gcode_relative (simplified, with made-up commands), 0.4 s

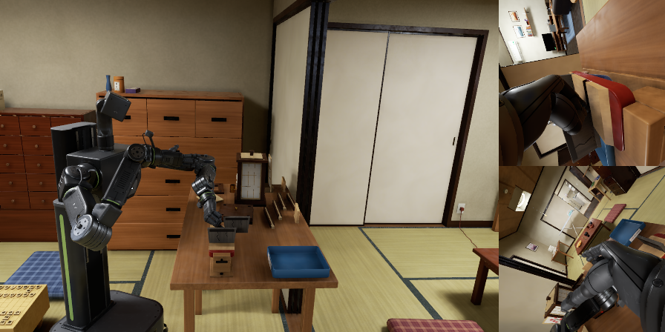R 452 -35 1155, 13 99 4, 95 -11 -28, 81, tips 13 -10 103, 18 89 104, 3 90 105, -11 90 102, -24 88 86. L 601 -36 870, 79 2 -62, 3 100 7, 0, tips 18 -37 68, 15 -38 104, 5 -36 63, -9 -34 56, -18 -32 50. Base. Camera 1096 -1264 1492, -29 92 -27, 95 32 4

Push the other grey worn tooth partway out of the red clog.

T1 G91 G1 X-1.3 Y0.8 Z0.6
T2 G91 G1 X-47.2 Y-45.5 Z14.3
T2 M100 (index) -0.2 -1.2 0.5
